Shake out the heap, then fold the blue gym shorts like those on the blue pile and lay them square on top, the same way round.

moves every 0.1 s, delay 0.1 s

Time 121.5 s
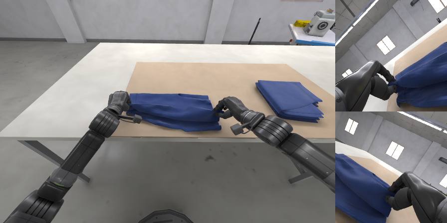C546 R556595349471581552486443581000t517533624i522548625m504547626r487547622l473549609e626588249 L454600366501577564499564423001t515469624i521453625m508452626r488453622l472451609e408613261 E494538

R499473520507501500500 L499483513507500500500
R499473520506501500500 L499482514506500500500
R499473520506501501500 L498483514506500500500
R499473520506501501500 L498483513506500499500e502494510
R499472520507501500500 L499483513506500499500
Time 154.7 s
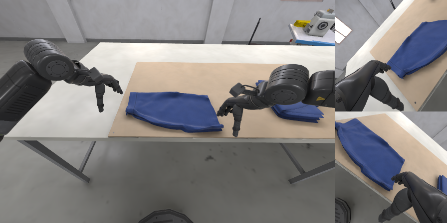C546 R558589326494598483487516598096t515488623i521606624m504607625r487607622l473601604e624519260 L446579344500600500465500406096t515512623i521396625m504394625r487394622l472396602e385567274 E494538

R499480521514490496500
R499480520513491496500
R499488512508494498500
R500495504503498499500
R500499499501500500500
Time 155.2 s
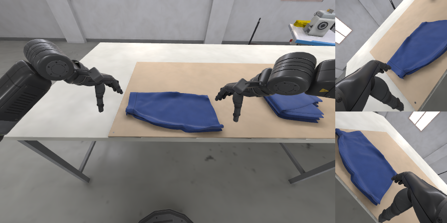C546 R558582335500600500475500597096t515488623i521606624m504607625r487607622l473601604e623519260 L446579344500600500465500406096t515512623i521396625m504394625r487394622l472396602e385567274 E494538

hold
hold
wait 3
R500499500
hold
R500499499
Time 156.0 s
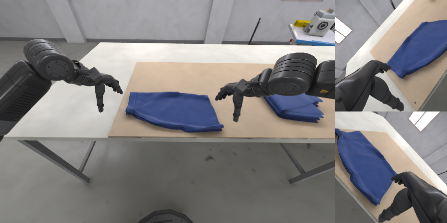C546 R558582335500600500476500597096t515488623i521606624m504607625r487607622l473601604e623519260 L446579344500600500465500406096t515512623i521396625m504394625r487394622l472396602e385567274 E494538

hold
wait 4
B505504496
B513512487
B524521477
B534529469
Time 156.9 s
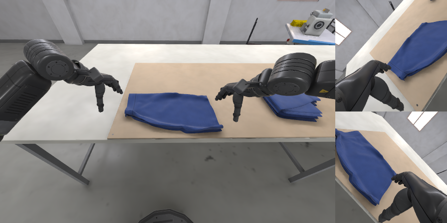C546 R558582336499600501476499597096t515488623i521606624m504607625r487607622l473601604e622519262 L445579344500600501465501406096t515512623i521396625m504394625r487394622l472396602e383568275 E494538

B542535463
B547539458
B548540455
L502499499500500501500 B548539455
B545537458
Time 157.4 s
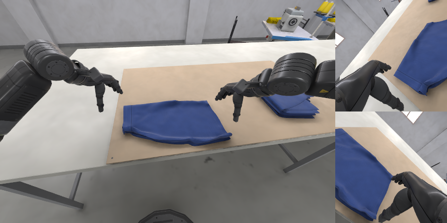C546 R558582335500600500476500597096t515488623i521606624m504607625r487607622l473601604e624519260 L446580344500600500465500406096t515512623i521396625m504394625r487394622l472396602e386567274 E494538

B540533464
L501497498 B533527470
B523519479
B512511488
hold
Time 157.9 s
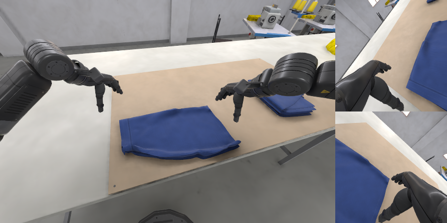C546 R559582334500600500476500597096t515488623i521606624m504607625r487607622l473601604e625519258 L446580343500600500465500406096t515512623i521396625m504394625r487394622l472396602e386567273 E494538

hold
hold
hold
hold
hold
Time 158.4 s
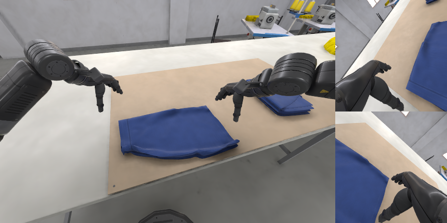C546 R558582335500600500476500597096t515488623i521606624m504607625r487607622l473601604e623519260 L446580344500600500465500406096t515512623i521396625m504394625r487394622l472396602e385567274 E494538

hold
hold
hold
hold
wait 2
R499498498500501502500
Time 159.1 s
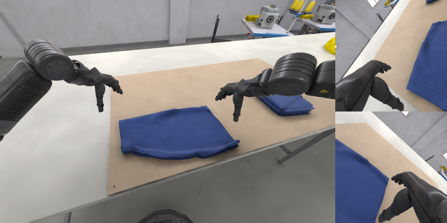C546 R558582335500600500476500597096t515488623i521606624m504607625r487607622l473601604e623519260 L446579344500600500465500406096t515512623i521396625m504394625r487394622l472396602e385567274 E494538

R498498497499503505500
R497498496498505508500e501501497
R496497496497507511500e502501495
R494496495496509513500e504503494
R493496495495511516500e505504493
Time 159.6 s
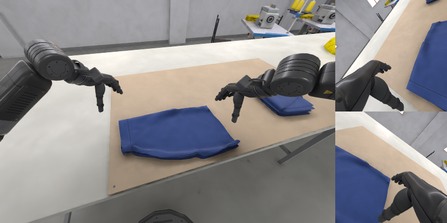C546 R556581334487599497484500599096t515488623i521606624m504607625r487607622l473601604e625520258 L446579344500600500465500406096t515512623i521396625m504394625r487394622l472396602e385567274 E494538

R492494495494513519500e506506492
R491492494493515523500e507508490
R490490495492516525500e508509489
R489487495491518528500e508510488
R488485496489519531500e508512488
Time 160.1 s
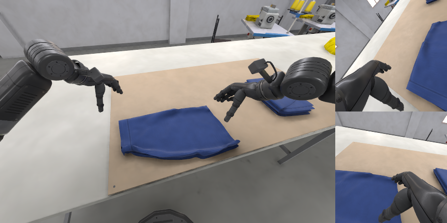C546 R550577332448585495508511599096t515488623i521606624m504607625r487607622l473601604e629525252 L446579344500600500465500406096t515512623i521396625m504394625r487394622l472396602e385567274 E494538

R489482498487520534500e508514488
R490479499485520536500e508516489
R492475500484521539500e508518488
R494473502481521542500e508519488
R497472504479521544500e507521490
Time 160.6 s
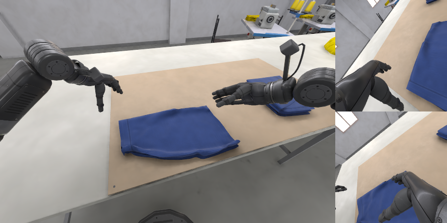C546 R543565332406535507524548584096t515488623i521606624m504607625r487607622l473601604e633533246 L446579344500600500465500406096t515512623i521396625m504394625r487394622l472396602e385567274 E494538

R500471506477520546500e507523490
R504472507475519548500e506524491
R508474509473517550500
R510475510471515553500
R512480511469513554500
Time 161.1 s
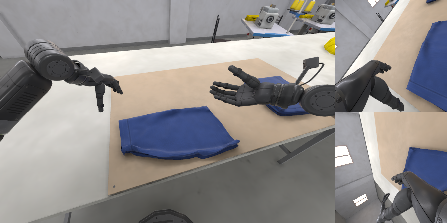C546 R546548338418462542485586548096t515488623i521606624m504607625r487607622l473601604e635547242 L446579344500600500465500406096t515512623i521396625m504394625r487394622l472396602e385567274 E494538

R514485512467511555500
R514491512466508557500
R511497512466505557500
R506501511465503558500e495531509
R502509511463500559500e493528512
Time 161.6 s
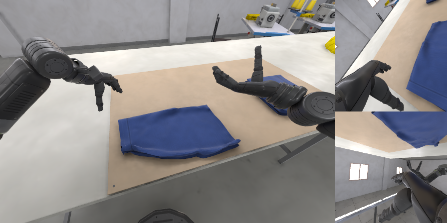C546 R555542346483448584412547511096t515488623i521606624m504607625r487607622l473601604e635561244 L446578344500600500465500406096t515512623i521396625m504394625r487394622l472396602e385566274 E494538

R496512510463498559500e491528515
R490518509462497559500e489529518
R482520509460496560500e487527522
R474525508457496561500e484526527
R468527508456497556500e480523532
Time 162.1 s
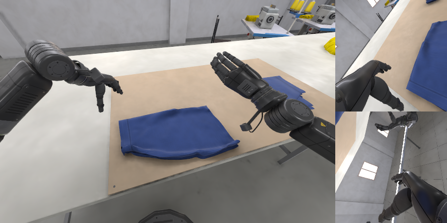C546 R551554353503515599417445511096t515488623i521606624m504607625r487607622l473601604e628577255 L446580344500600500465500406096t515512623i521396625m504394625r487394622l472396602e385567274 E494538

R465528507459499545500e478518533
R465528506462500531500e478512533
R468528504467499517500e478507532
R471528501471497505500e479504530
R474526498475495497500e480500529
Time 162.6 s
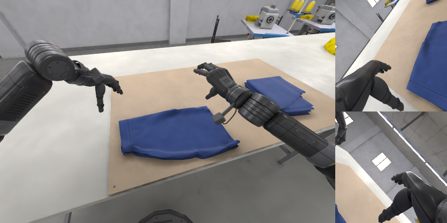C546 R533572356476570567460430559096t515488623i521606624m504607625r487607622l473601604e617583272 L446580344500600500465500406096t515512623i521396625m504394625r487394622l472396602e385567274 E494538

R476522494479491491500e481497527
R477519491482487487500e481495525
R478514487485484486500e481493523
R480510483487481486500e482492521
R481507480488479486500e483492520
